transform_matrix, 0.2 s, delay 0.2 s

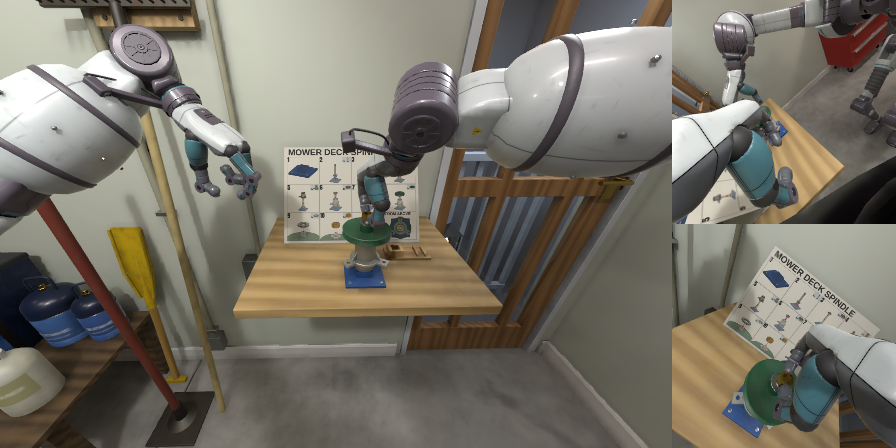R 710 -100 157, 3 0 -100, 99 10 3, 7, tips 24 37 132, 27 76 135, 9 54 86. L 696 186 219, 1 0 -100, 28 96 0, 24, tips 24 -28 133, 25 -89 135, 9 -54 93. Camera 268 -5 380, 88 -4 -47, -5 -100 0
right matrix: -0.096 0.995 0.027 0.710 0.995 0.096 0.002 -0.100 0.000 0.027 -1.000 0.157; gripper: 0.007; thumb: 0.024 0.037 0.132; index: 0.027 0.076 0.135; middle: 0.009 0.054 0.086
left matrix: -0.961 0.276 0.007 0.696 0.276 0.961 0.002 0.186 -0.006 0.004 -1.000 0.219; gripper: 0.024; thumb: 0.024 -0.028 0.133; index: 0.025 -0.089 0.135; middle: 0.009 -0.054 0.093

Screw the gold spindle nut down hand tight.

right matrix: 0.712 0.702 0.013 0.706 0.703 -0.711 -0.022 -0.098 -0.007 0.025 -1.000 0.157; gripper: 0.000; thumb: 0.025 0.045 0.130; index: 0.028 0.067 0.131; middle: 0.009 0.054 0.080
left matrix: -0.961 0.277 0.006 0.697 0.277 0.961 0.001 0.187 -0.006 0.003 -1.000 0.219; thumb: 0.024 -0.027 0.133; middle: 0.009 -0.055 0.092
